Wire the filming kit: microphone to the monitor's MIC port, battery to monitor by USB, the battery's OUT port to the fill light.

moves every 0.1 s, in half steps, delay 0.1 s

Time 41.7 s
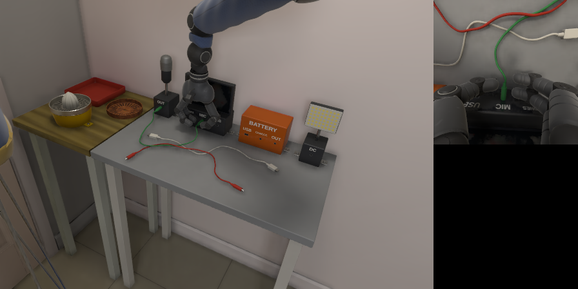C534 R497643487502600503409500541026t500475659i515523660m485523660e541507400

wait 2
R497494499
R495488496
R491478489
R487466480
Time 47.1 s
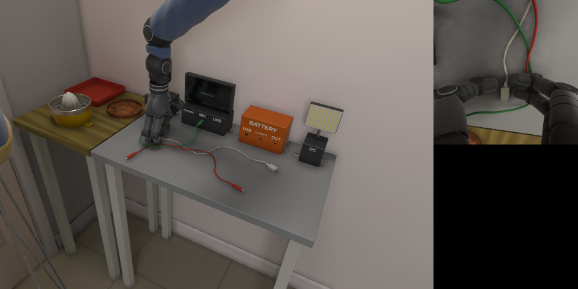C534 R466652476500600500471500404026t500474659i515524660m485523660e527499416

R497506499e504526495
R497498499e500504500
hold
hold
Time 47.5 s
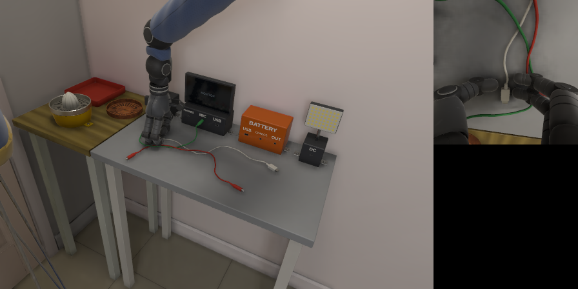C534 R466652476500600500471500404026t500475659i515524660m485523660e527499416

hold
Rt500501500
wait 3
R499500498
R499502498
hold
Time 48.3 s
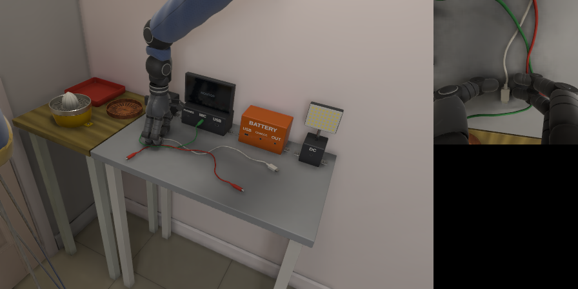C534 R466652476500600500471500404025t500475658i515523660m485523660e527500416

Rt500499500
hold
Rt500501501i500499501m500499501
Rt500505501i500496501m500496501
hold
Rt500504500i500495500m500495500
Rt500503500i500495500m500495500
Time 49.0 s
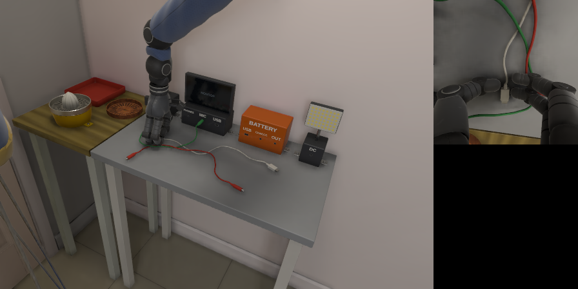C534 R466652476500600500471500404017t500480659i515519660m485519660e527499416

Rt500503500i500495500m500495500
Rt500503500i500495500m500495500
Rt500503500i500495500m500495500
Rt500503500i500496500m500495500
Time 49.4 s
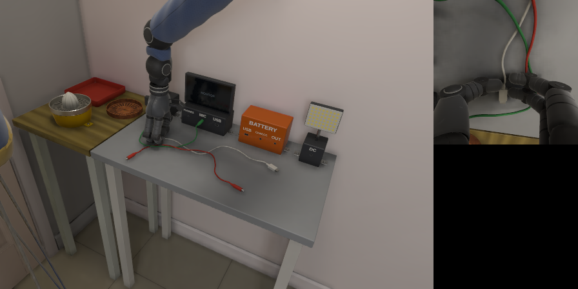C534 R466653476500600500471500404008t500483658i515513660m485514660e527500416

Rt500504500i500496500m500501500
Rt500499500i500496500m500501500
Ri500496500
Ri500496500
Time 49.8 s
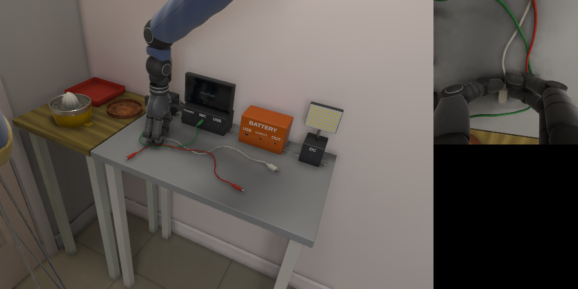C534 R466653476500600500471500404005t500484658i515509659m485514660e527500416

Ri500496501
Ri500496501
Rt500501500i500501500
Rt500508497i500496498m500494498
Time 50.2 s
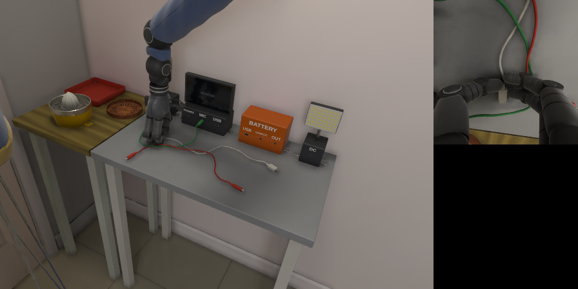C534 R466653476500600500471500404004t500483658i515505660m485514660e527500416

Rt500514493i500492495m500489495
Rt500516491i500488493m500487493
Rt500515491m500487493
Rt500515491i500489493m500486493
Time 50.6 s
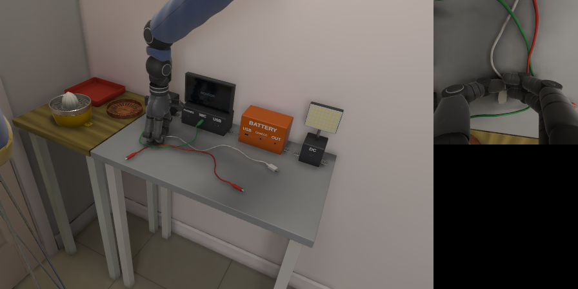C534 R466653476500600500471500404000t500487657i515503658m485513659e527500416

R498498501i500490494
R500494500
R503492498
R508490497t500511494i500492496m500488495
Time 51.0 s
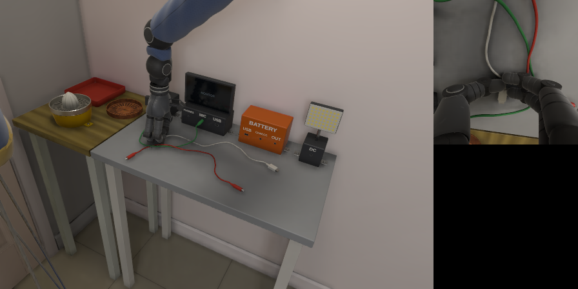C534 R466652476500600500471500404000t500487658i515503659m485513660e527499415

R510482496t500508495i500495497m500491496
R510472496t500507497i500496498m500492497
R505466497
R499466498
